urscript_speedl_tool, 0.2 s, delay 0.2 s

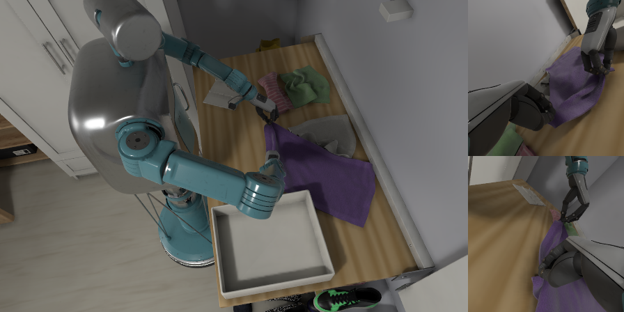R 31 1089 631, -1 100 7, 16 -7 98, 0, tips 16 46 121, 20 55 124, 3 56 125. L 34 1029 823, 12 99 -8, -95 14 29, 0, tips 16 -46 122, 24 -51 124, 5 -54 125. Base. Camera 1915, -9 84 54, 99 11 0

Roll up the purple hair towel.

speedl(in_tool([-0.033, -0.014, -0.079, -0.11, -0.03, 0.53]), a=5) # right
rq_move(255) # right
set_thumb([0.000, 0.000, 0.000]) # right
set_index([0.000, 0.000, 0.000]) # right
set_middle([0.000, 0.000, 0.000]) # right
speedl(in_tool([0.000, 0.000, 0.000, 0.00, 0.00, 0.00]), a=5) # left
rq_move(255) # left
set_thumb([0.000, 0.000, 0.000]) # left
set_index([0.000, 0.000, 0.000]) # left
set_middle([0.000, 0.000, 0.000]) # left
set_base([0.000, 0.000, 0.00])
